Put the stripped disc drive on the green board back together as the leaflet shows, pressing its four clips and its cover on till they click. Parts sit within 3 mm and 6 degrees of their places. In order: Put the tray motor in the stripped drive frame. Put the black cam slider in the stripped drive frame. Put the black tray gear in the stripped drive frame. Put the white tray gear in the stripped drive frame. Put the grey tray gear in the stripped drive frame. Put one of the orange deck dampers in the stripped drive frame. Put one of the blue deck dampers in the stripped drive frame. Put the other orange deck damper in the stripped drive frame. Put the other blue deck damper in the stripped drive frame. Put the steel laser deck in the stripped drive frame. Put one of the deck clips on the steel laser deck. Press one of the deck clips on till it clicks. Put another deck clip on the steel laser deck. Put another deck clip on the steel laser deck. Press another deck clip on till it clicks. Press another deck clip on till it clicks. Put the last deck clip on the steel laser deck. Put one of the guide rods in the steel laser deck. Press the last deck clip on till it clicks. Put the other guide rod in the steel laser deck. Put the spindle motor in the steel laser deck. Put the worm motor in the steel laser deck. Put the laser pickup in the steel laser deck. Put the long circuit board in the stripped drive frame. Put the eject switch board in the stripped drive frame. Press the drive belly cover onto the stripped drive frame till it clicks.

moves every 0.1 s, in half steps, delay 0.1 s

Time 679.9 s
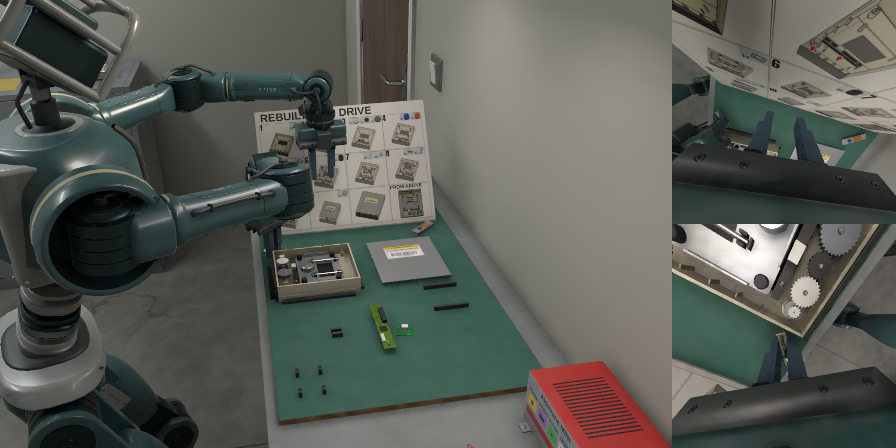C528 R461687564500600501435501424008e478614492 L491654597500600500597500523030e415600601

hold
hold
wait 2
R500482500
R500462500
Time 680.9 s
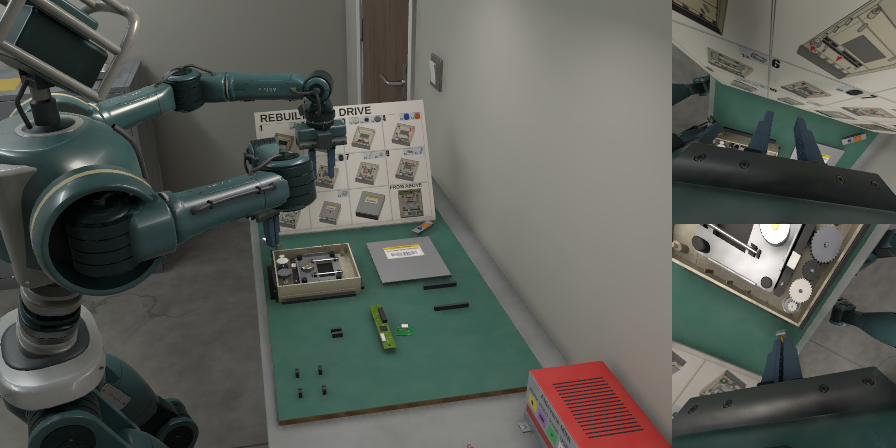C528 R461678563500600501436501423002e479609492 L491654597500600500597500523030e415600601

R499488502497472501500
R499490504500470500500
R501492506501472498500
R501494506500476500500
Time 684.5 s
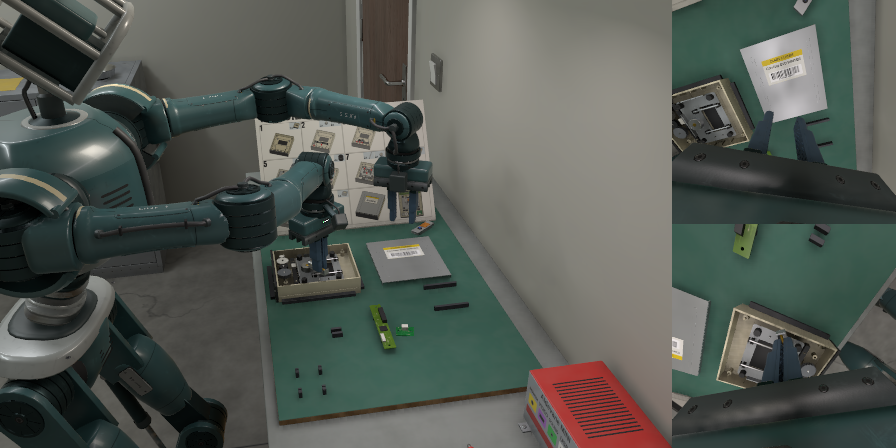C528 R488673527500600501432500427002e466607455 L534659548502600505593500463030e466602582

R505502508500464500500 L534540587513522494500
R503502507500464500500 L535540590512522493500
R503502507500464500500 L535540590513522492500
R503502507500464500500 L535540590514522490500
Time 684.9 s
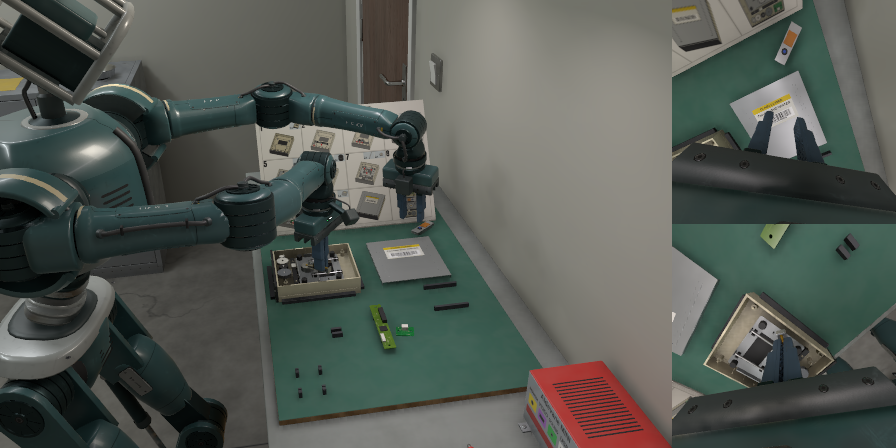C528 R489674528500600500453500412002e466608457 L541667567508599513586499449030e466606584

R501504506500464500500 L534542587513522492500
R502504504500464500500 L534542584511520490500
R502506504500464500500 L530542575511518490500
R501506506500464500500 L523538556509516494500
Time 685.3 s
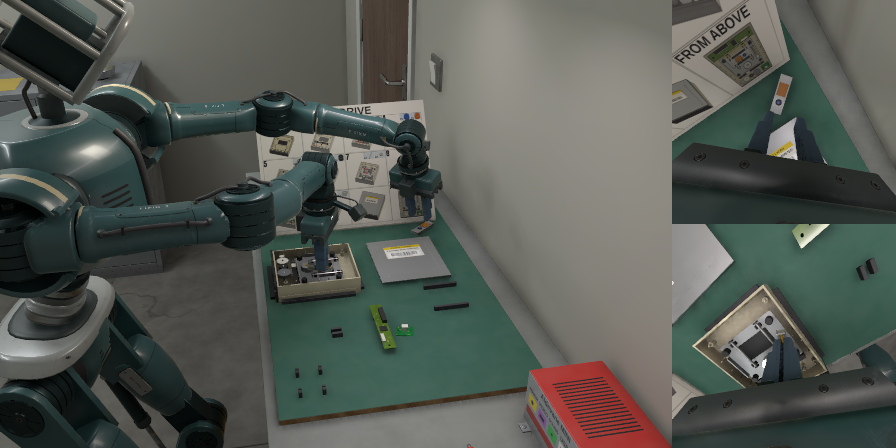C528 R490675529500600500478500403002e465608459 L548676585517597519578499437030e465611585

R501506506500464500500 L516532534506512494500
R502506504500464500500 L507518514
R503506502500468500500
R501504503500474500500 L499500502
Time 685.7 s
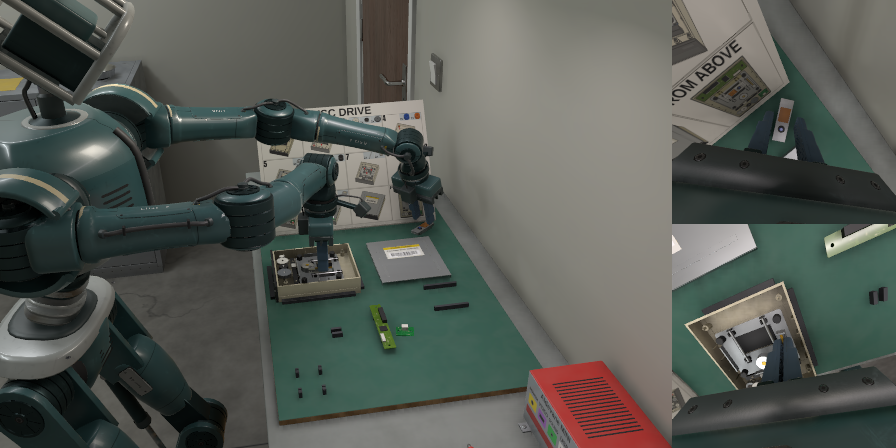C528 R490676530500600500504500400002e465609460 L551682591522595522573499432030e465615584

R502504501500482500500 L500500500
R502502501500490500500
hold
hold
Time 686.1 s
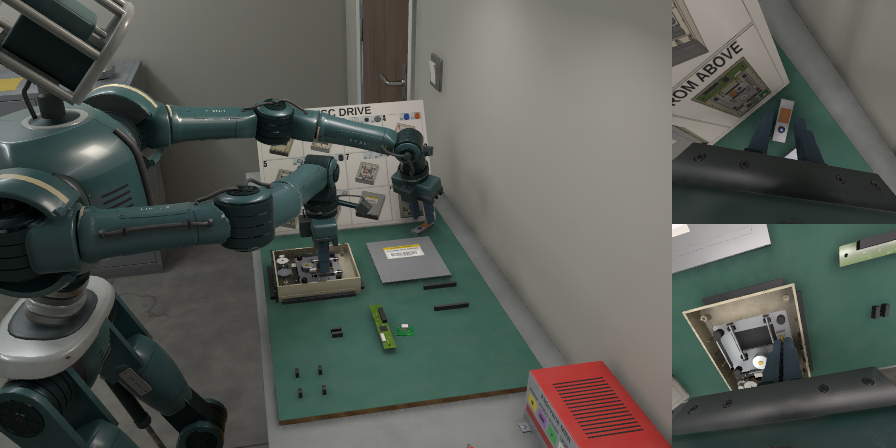C528 R491677530500600500515500401002e465610461 L551681591522595522573499432030e465615584

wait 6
R498504499 L501514498
R499510497499500497500 L499526497
R499516497 L499530497
R500516500 L501524498
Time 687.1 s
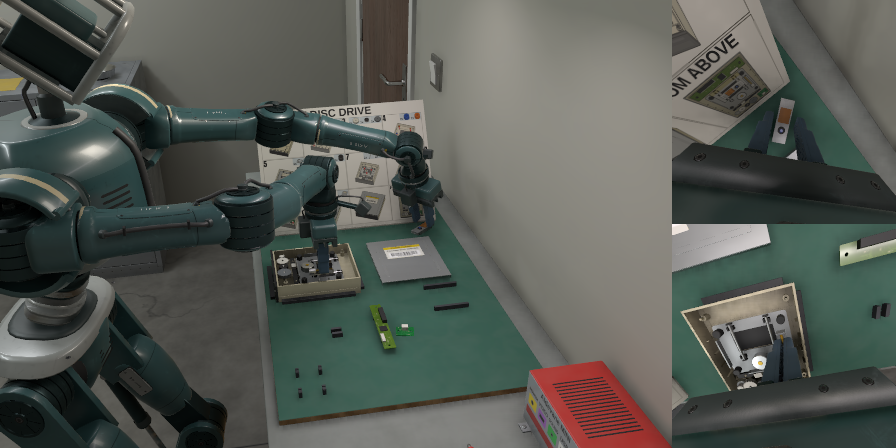C528 R490678530500600500515500401002e465610461 L551684591521595522573499432030e465617583

R497514501 L500516500
R497510501 L500506500
R500508500
R502508501
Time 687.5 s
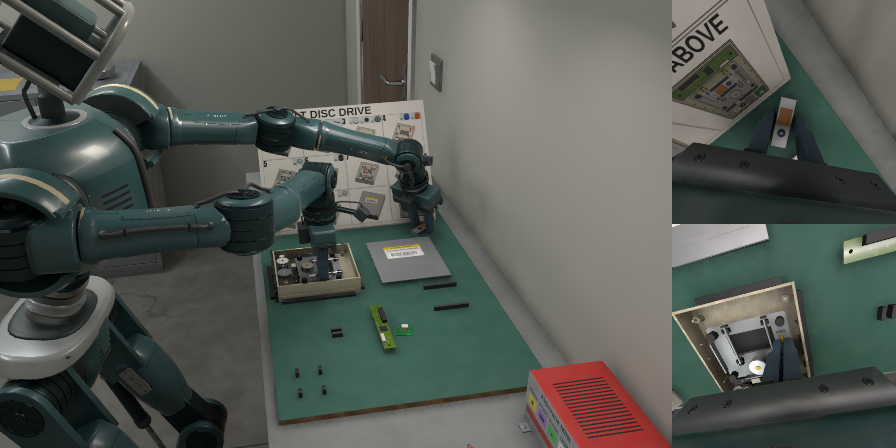C528 R490680530501600500515500401002e465612461 L551687591522595522573499432030e465618581

R500508500
hold
hold
R500500500500500500510 L500500500500500500482
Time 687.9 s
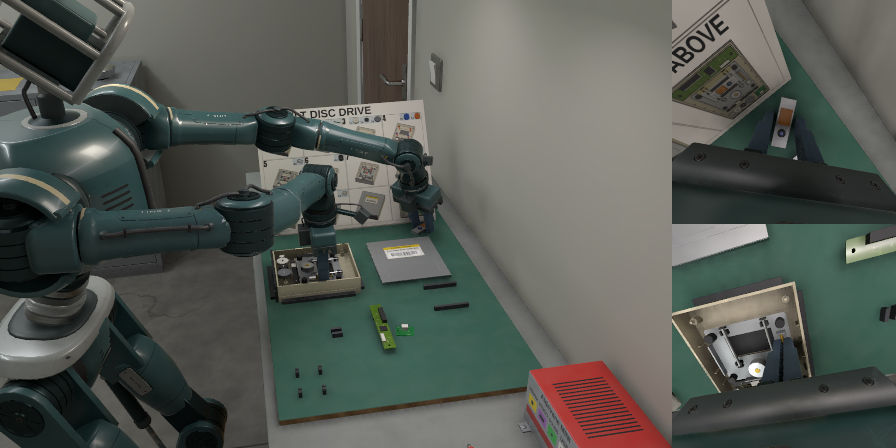C528 R490681530501600500515500401002e465612461 L551687591522595522573499432030e465618581

R500500500500500500506
hold
hold
hold
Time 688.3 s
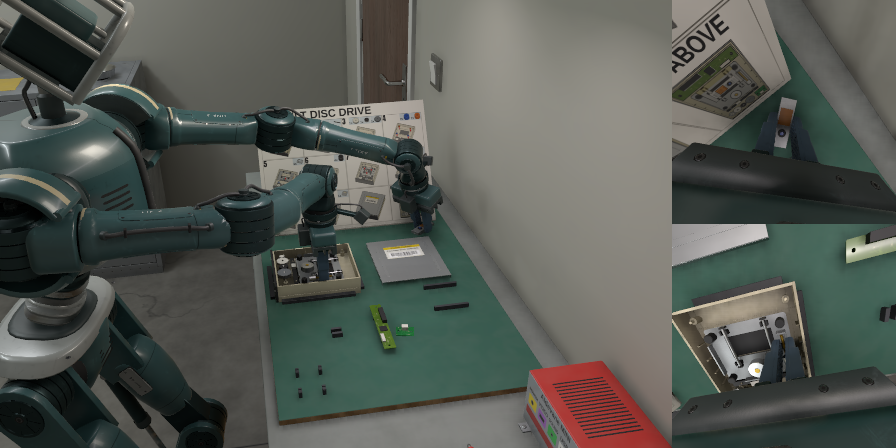C528 R490681530501600500515500401006e465612461 L551687591522595522573499432019e465618581

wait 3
R500482500
R497468505
R481472521500490500500
R467490540500480500500
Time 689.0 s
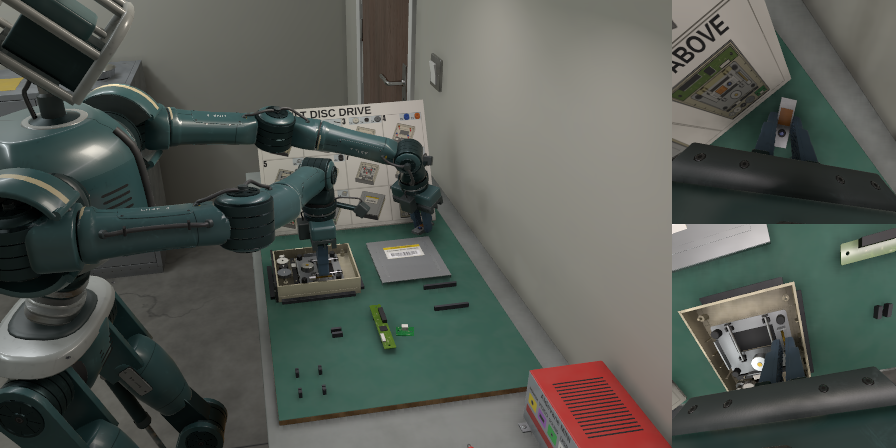C528 R490677531501600500515500401006e465610461 L551687591522595522573499432019e465618581

R460498546500476500500
R465504542500478500500
R478512526500486500500
R490518512
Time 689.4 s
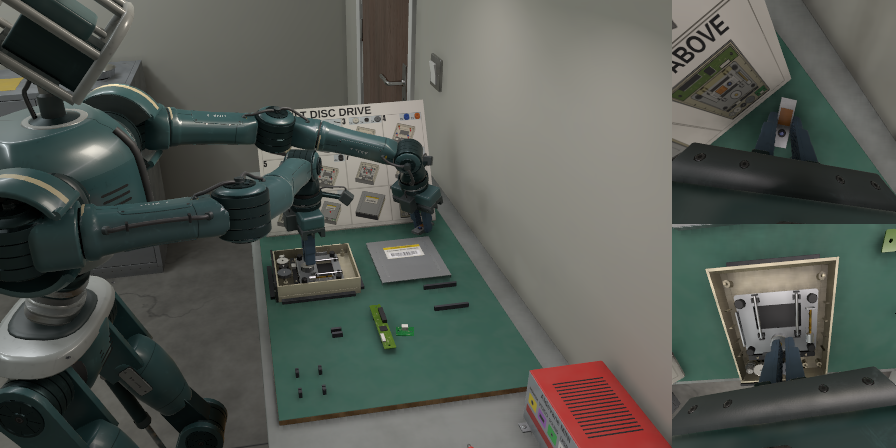C528 R482677540501600500531500405006e463610467 L551687591522595522573499432019e465618581

R498520503
R499518502
R500512500
hold
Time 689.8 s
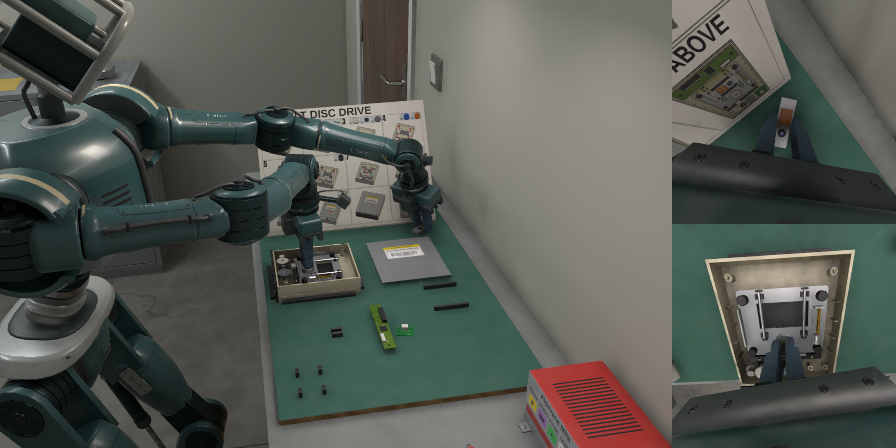C528 R482680540501600500532500405006e462612469 L551687591522595522573499432019e465618581

hold
R500492500 L502490501
R499474497502498501500 L498478499
R497462483501488498500 L483464486500490500500
R491462466502476497516 L461460468502478501500
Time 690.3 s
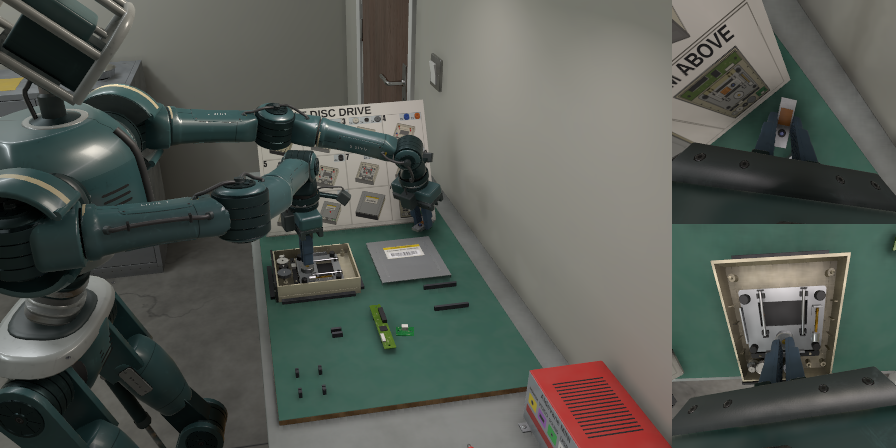C528 R481677540501600501533500406006e462611468 L550685590521595522574499432019e465617583

R489470447502466497500 L439468451502470501500
R488482435502462497500 L423482438500468500500
R485490431502462497500 L418490432500466500500
R484494430503462495500 L416492431499464502500
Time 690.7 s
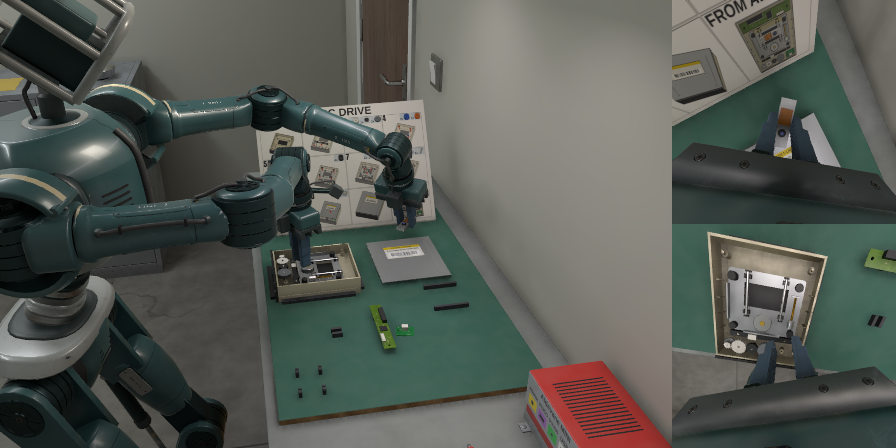C528 R479671528504600503555500417022e466606456 L537679580517595526586499449019e461610593

R484496430503462495500 L416492431499464502500
R485498428502462497500 L416492431499466502500
R484498430502462497500 L417492429499466502500e503486499
R485496428504460498500 L417492429499464502500
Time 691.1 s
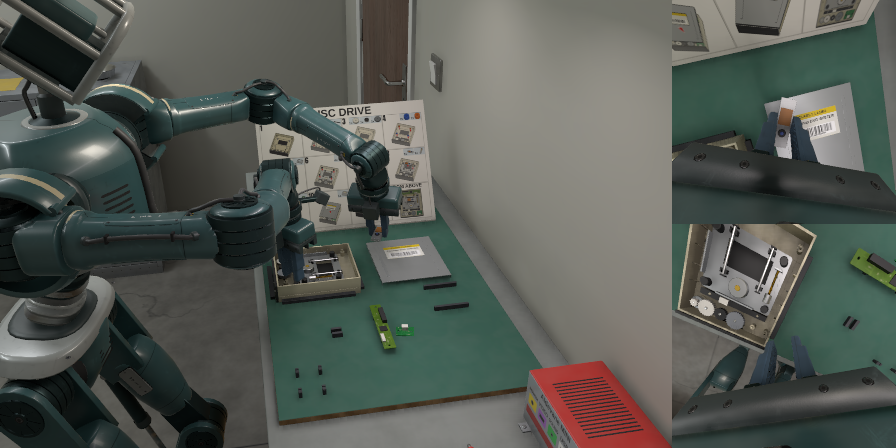C528 R476670514506600507576500435022e467604438 L520677565509595529596499472019e459608597

R483496427504460498500 L417492429500464500500
R485496428504462498500 L417492429500464500500
R484498430504462498500 L419496430499466502500
R484498430506462499500 L425502436499468502500
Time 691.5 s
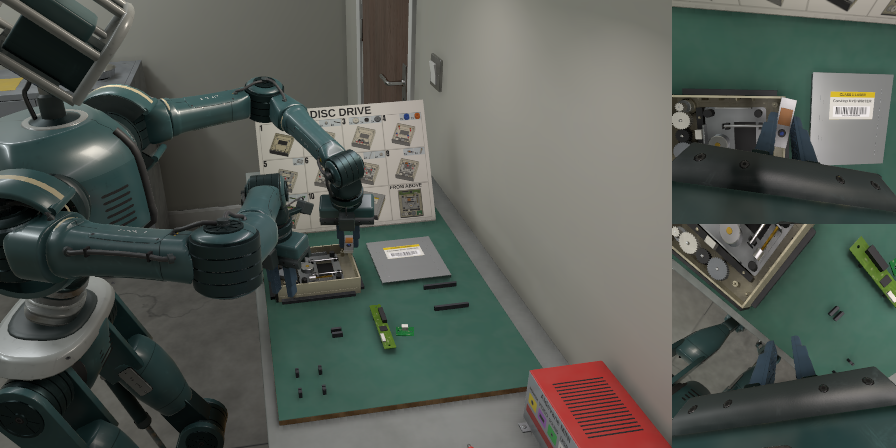C528 R472670498506599512591500459022e465603420 L502675551502595531600499497019e460606596

R483502431504464501500 L442508450499474502500
R485506435503466499500 L460512467500480500500
R490510453503472499500 L480510482
R494514470503478499500 L493504496500496500500
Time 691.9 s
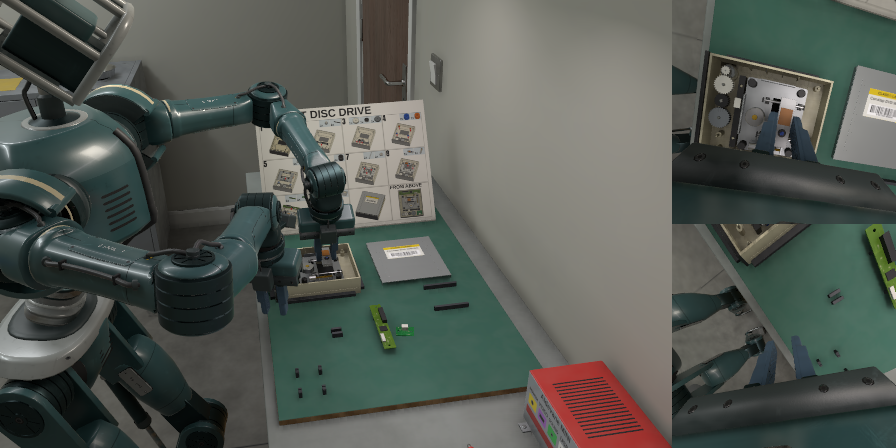C528 R469670485503599516599500484022e458604404 L491677542496595530599500514019e462608592

R495510485 L500502500
R499504494
hold
hold
hold
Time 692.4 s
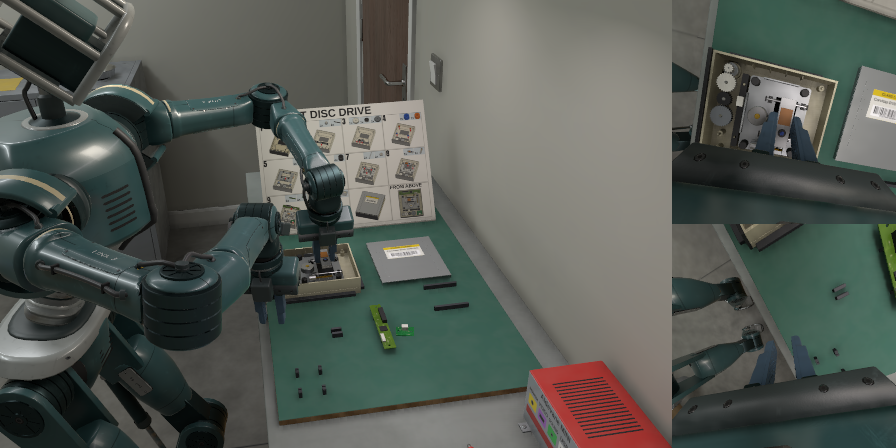C528 R468672482502598518600500491022e455605399 L491677541496595530599500515019e462608592

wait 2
L501502498
L501506498497502501500
L501514498
L500518500
L498516499
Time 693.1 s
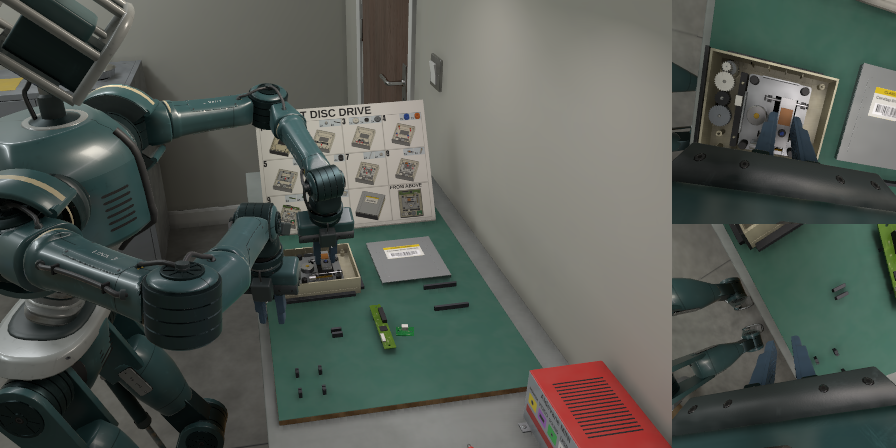C528 R468672482502598518600500491022e455605399 L491678541496596529599500514019e462609592

L500512500
hold
L500504500
hold
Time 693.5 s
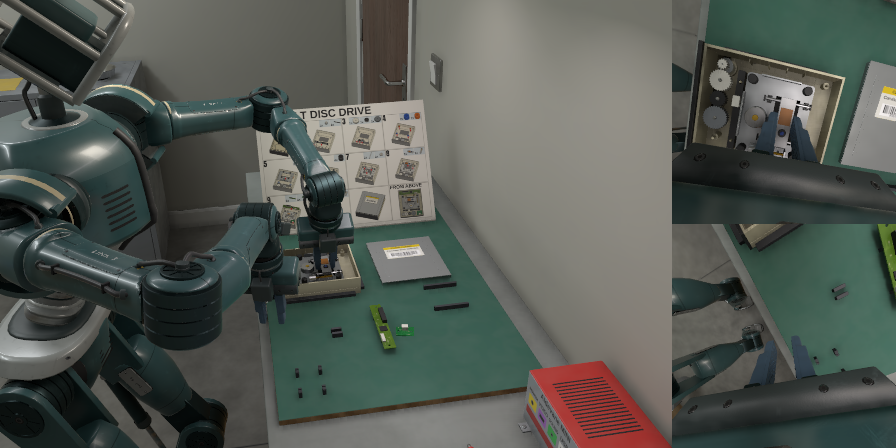C528 R468672482502598518600500491022e455605399 L491681541496596529599500514019e462610591

L500500500
L500500500500500500510
L500500500500500500503
hold
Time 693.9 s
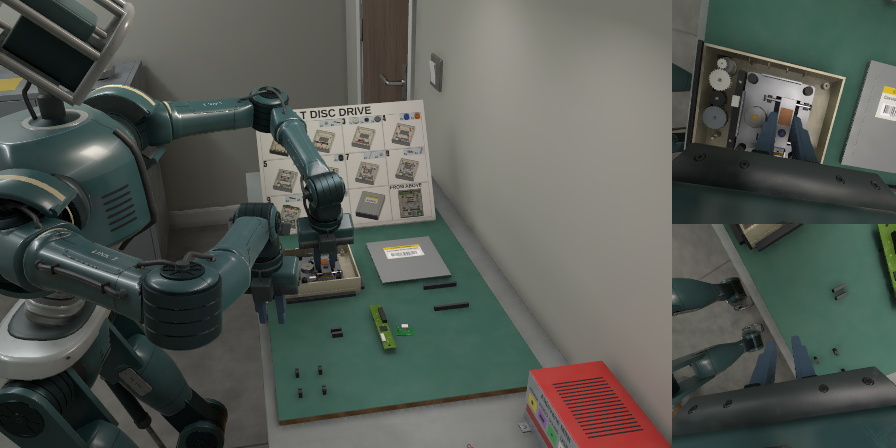C528 R468672482502598518600500491022e455605399 L491681541496596529599500514023e462610591

hold
hold
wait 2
R484498485 L500476500
R468496469 L501456498500502500500
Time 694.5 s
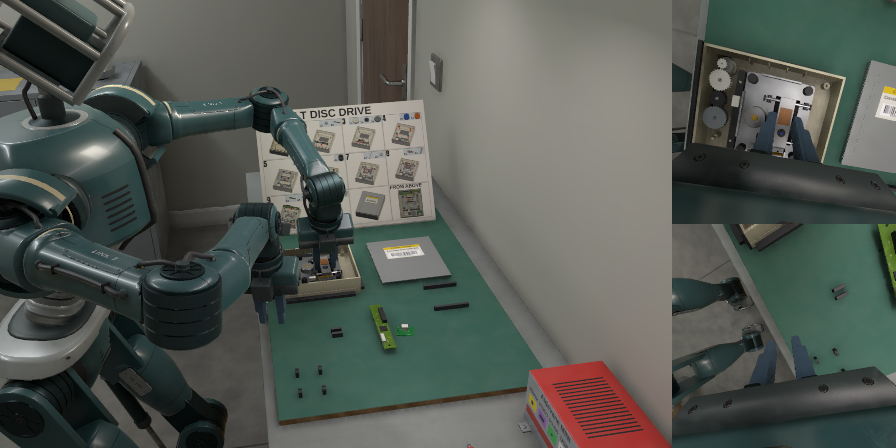C528 R468672482502598518600500491022e455605399 L491681541496596529599500514022e462610591

R460498462 L505454492498514499500
R466502468e476492470 L511468483496526499530
R479504481e487494487 L519480474493534500500
L522488467492536502500
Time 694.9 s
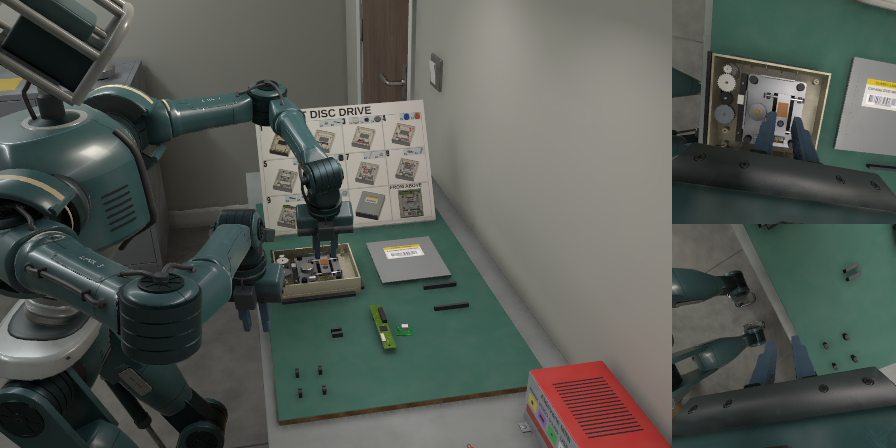C528 R461671475502598518600500491022e450605392 L492673539499596528600500505024e462606592

R498502499499498502500 L522494462492538502500
L522498462493538500500
L525502461493538500500
L525504461493538503500
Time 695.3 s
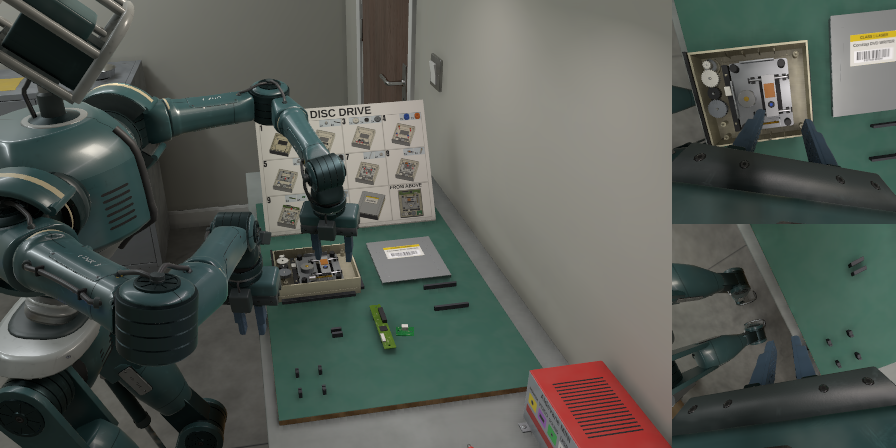C528 R460672474501598517600500491022e450604392 L497671532505597522597500478052e464605588

L525504461493538503500
L522502462493538503500
L522502462493538503500
L524502463492538505500
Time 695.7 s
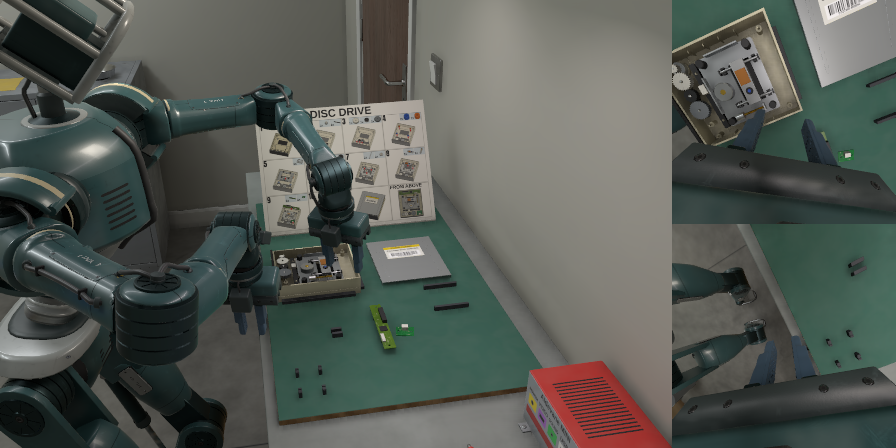C528 R460672475501598517600500491022e450604392 L502672524509598515588500452052e466606583

L525504461494538506500
L525502461495536504500
L523502460495538504500
L522502462494538506500
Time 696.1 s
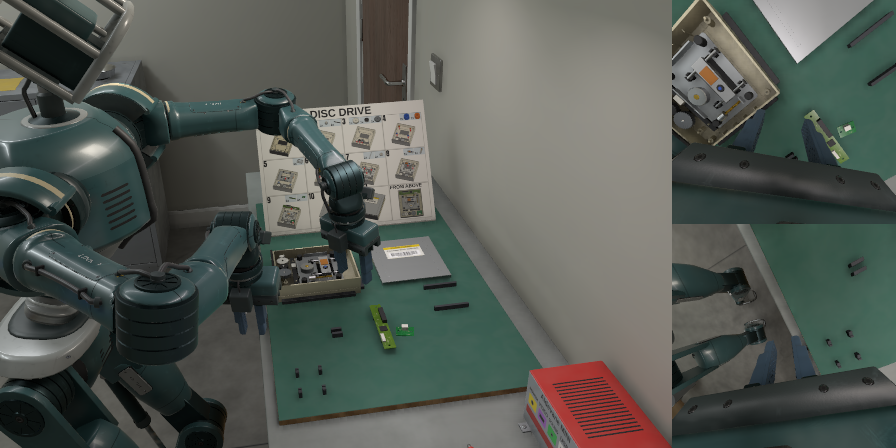C528 R460672475501598517600500491022e450604392 L507673516508599509571500430052e468607577

L524504463496538507500
L524506463496538507500
L522508462496538507500
L524510463497538505500
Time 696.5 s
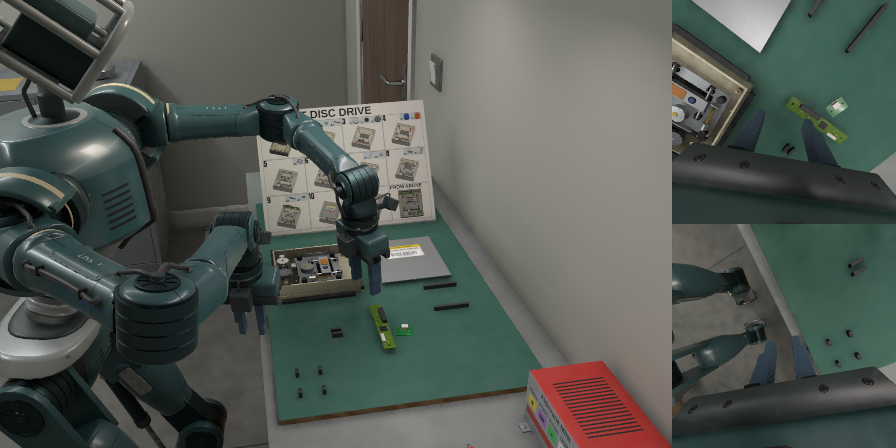C528 R460672475501598517600500491022e450604392 L512673508505600503549500413052e470609570

L522514467497536505500
L519518472498534506500
L512518482498528506500
L508516488498520503500
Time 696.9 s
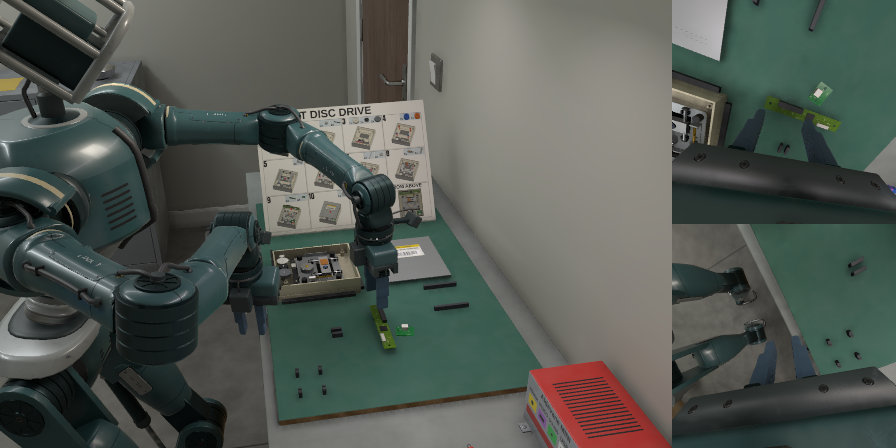C528 R460672475501598517600500491022e450604392 L516676501501600500525500403052e470612561

L503510495499510502500
L499504497500504500500
hold
hold
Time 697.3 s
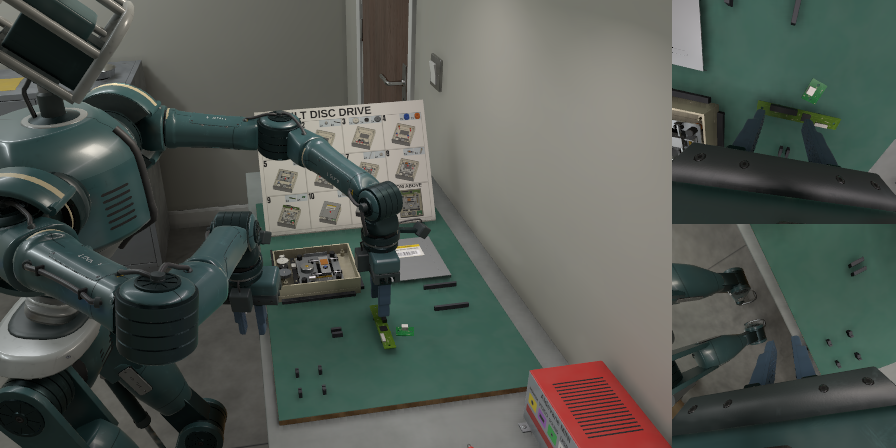C528 R460672475501598517600500491022e450604392 L517678499499600499515499401052e470613558

L502500501
hold
hold
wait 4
L500514500
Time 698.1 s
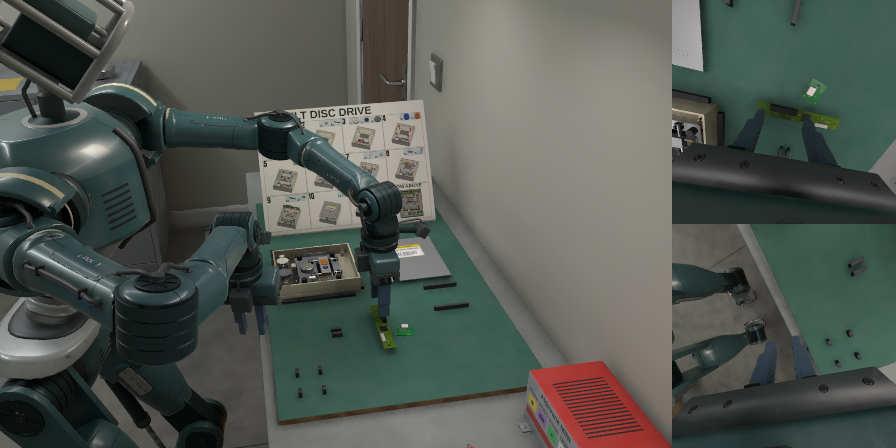C528 R460672475501598517600500491022e450604392 L517678499500600499515499401052e470613558

L499526502
L499530502
L499524502
L498516499
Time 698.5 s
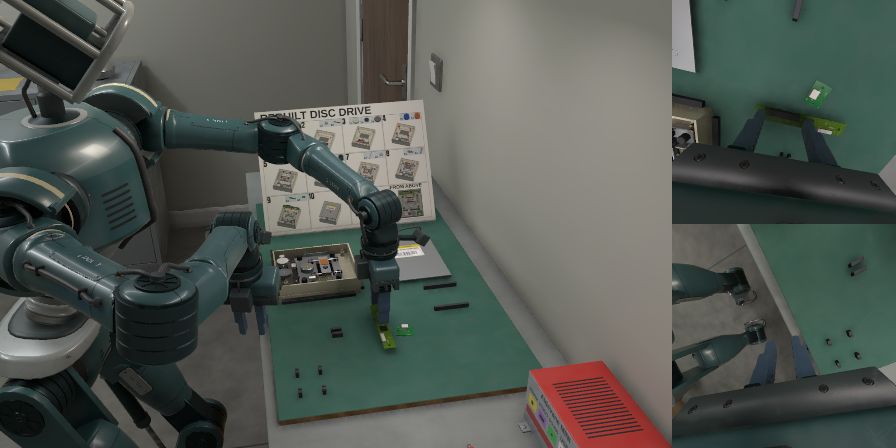C528 R460672475501598517600500491022e450604392 L517683500500600499516499401052e470615557

hold
hold
hold
L500498500500500500482
hold
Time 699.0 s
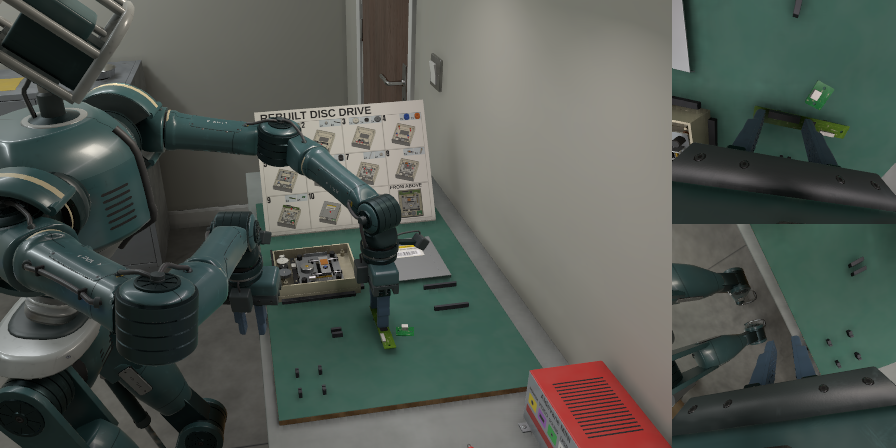C528 R460672475501598517600500491022e450604392 L517685499500600499516499401052e470616557

hold
hold
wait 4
L502490501
L499476504
